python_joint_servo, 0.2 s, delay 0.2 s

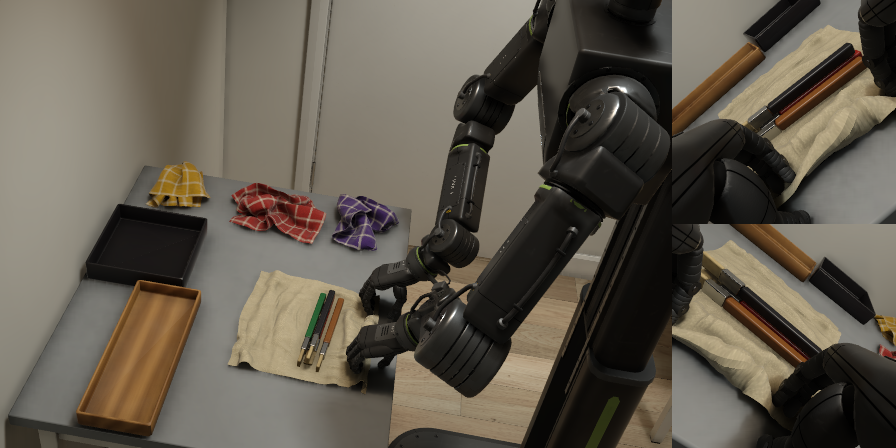R joints 21 25 -95 93 -22 -69 108, 299 -28 13, 3 9 -99, 100 -4 3, 24, tips 13 21 104, 18 57 105, 3 57 105, -11 58 102, -23 60 92. L joints 32 35 -109 98 -22 -63 116, 302 97 13, 3 -9 -100, -100 5 -4, 24, tips 12 -21 104, 17 -57 105, 3 -57 105, -11 -58 102, -23 -60 92. Torso joints 912. Base. Camera 336 1093 1111, 5 -78 -63, -98 -15 11
right.servo_j([0.368, 0.429, -1.664, 1.621, -0.383, -1.196, 1.882])
right.gripper.move(0.024)
right.move_thumb(0.013, 0.021, 0.104)
right.move_index(0.018, 0.057, 0.105)
right.move_middle(0.003, 0.057, 0.105)
right.move_ring(-0.011, 0.058, 0.102)
right.move_little(-0.023, 0.060, 0.092)
left.servo_j([0.557, 0.608, -1.906, 1.713, -0.378, -1.095, 2.022])
left.gripper.move(0.024)
left.move_thumb(0.012, -0.021, 0.104)
left.move_index(0.017, -0.057, 0.105)
left.move_middle(0.003, -0.057, 0.105)
left.move_ring(-0.011, -0.058, 0.102)
left.move_little(-0.023, -0.060, 0.092)
torso.move(0.912)
base.move(0.000, 0.000, 0.000)

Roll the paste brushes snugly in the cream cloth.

right.servo_j([0.372, 0.423, -1.660, 1.610, -0.374, -1.191, 1.877])
right.gripper.move(0.014)
right.move_thumb(0.013, 0.026, 0.104)
right.move_index(0.018, 0.052, 0.104)
right.move_middle(0.003, 0.054, 0.104)
right.move_ring(-0.011, 0.052, 0.102)
right.move_little(-0.023, 0.054, 0.092)
left.servo_j([0.560, 0.603, -1.901, 1.704, -0.371, -1.091, 2.017])
left.gripper.move(0.000)
left.move_thumb(0.015, -0.046, 0.096)
left.move_index(0.017, -0.045, 0.102)
left.move_middle(0.003, -0.050, 0.103)
left.move_ring(-0.011, -0.053, 0.102)
left.move_little(-0.023, -0.054, 0.092)
